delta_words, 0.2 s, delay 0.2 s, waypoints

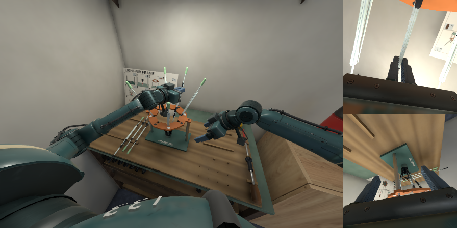R 140 394 343, -48 82 32, -56 0 -83, 95. L 50 274 517, 65 17 74, -75 0 66, 8. Base. Head 19 40. Camera 1328, 0 64 77, 100 0 0

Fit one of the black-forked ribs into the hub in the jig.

R tipaway 0 L right 4 down 8 away 5 tipnear 2 tipleft 1 close 8 B500500500 E496500
